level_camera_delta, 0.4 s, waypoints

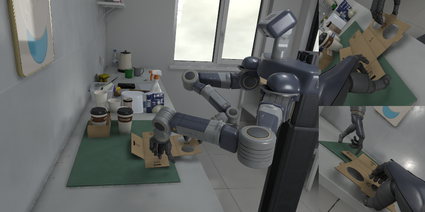R 186 538 1049, -51 85 -13, -82 -53 -22, 46, tips 16 16 124, 21 78 125, 4 77 125, -12 78 122, -27 80 109. L 44 532 856, 0 100 -9, 7 -9 -99, 37, tips 57 -32 116, 18 -112 117, 4 -56 110, -10 -42 90, -21 -38 69. Base. Camera 584, 2 33 94, 100 -6 0

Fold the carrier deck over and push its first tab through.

R500500500500500500499t500501500i500500501m500500500r500500500l500500500 L500500500500500500492t503430458i508469481m500406495r493403514l479417518 B500500500
